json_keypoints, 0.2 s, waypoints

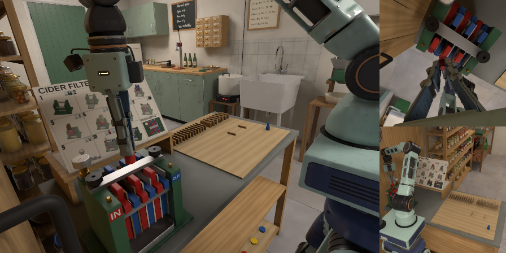R 383 382 296, 0 -1 -100, 69 -72 1, 11. Base. Camera 23 571 486, 63 -67 -38, -74 -67 -4
{"arm": {"points": [382.5, 383.5, 415.8, 371.7, 393.5, 295.7, 393.4, 371.0, 295.9]}, "base": [0.0, 0.0, 0.000]}

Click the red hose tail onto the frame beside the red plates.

{"arm": {"points": [377.0, 432.2, 395.8, 370.8, 439.1, 275.8, 384.9, 424.9, 275.9]}, "base": [-0.1, 0.3, 0.000]}
